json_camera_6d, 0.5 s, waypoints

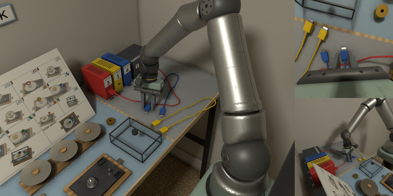R 3 34 1066, -2 88 47, -93 -19 30, 30. Base. Camera 725, -5 -77 -64
{"arm": {"position": [0.003, 0.034, 1.066], "rotation": [-0.354, 0.435, -0.828, -0.935, -0.188, 0.301], "gripper": 0.030}, "base": [0.000, 0.000, 0.000]}

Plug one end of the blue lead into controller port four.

{"arm": {"position": [0.003, 0.034, 1.066], "rotation": [-0.354, 0.437, -0.827, -0.935, -0.188, 0.301], "gripper": 0.000}, "base": [0.000, 0.000, 0.000]}
